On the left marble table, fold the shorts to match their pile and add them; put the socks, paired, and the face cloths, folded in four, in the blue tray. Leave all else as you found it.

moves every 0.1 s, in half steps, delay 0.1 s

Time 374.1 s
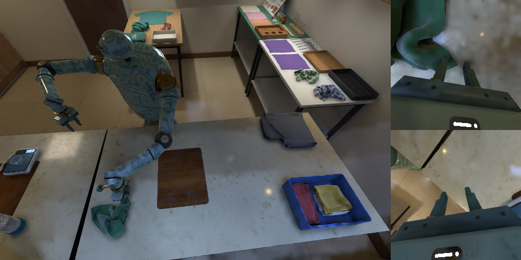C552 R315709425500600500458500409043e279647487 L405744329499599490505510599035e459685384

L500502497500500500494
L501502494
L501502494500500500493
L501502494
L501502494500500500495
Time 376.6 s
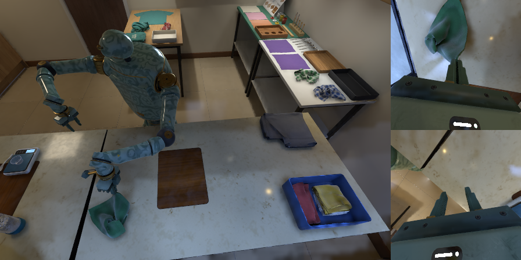C552 R315710425500600500457500409043e279647487 L402705325492596473512527595003e464671379

L489408506488510507500
L487406510488510504500
L485406514487508502500
L482404523488508504500
L481404532488510504500
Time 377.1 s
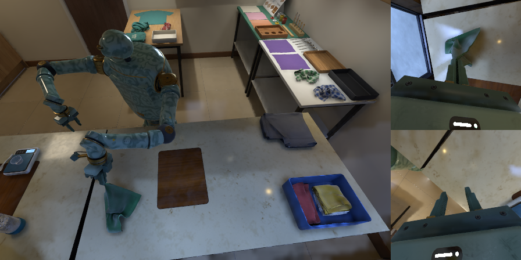C552 R315710425500600500458500409043e279647487 L398680328486592463518539590002e465660377

L480408540490510503500
L476414545490510503500
L476424548490510503500
L475436551490508503500
L473450555491508502500
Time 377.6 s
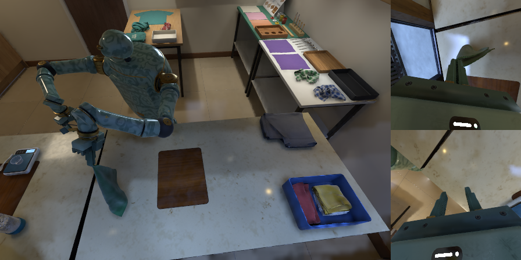C552 R315710425500600500458500409043e279647487 L392658340480587456524548584002e464647377

L471460559492508499500
L469466566493508498500
L468470574496506498500
L465472581496506498500e472458509
L463476585496508498500
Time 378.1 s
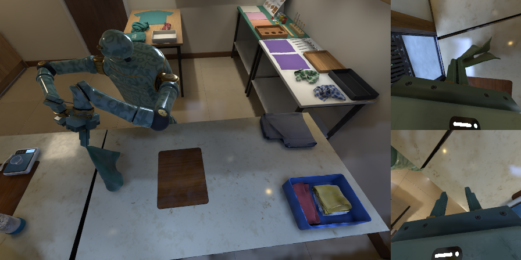C552 R315710425500600500458500409043e279647487 L385650356478585452529552580002e461639378

L463484585496508498500
L467488580498506497500
L474492562499504498500
L482496546499504498500
L491500524
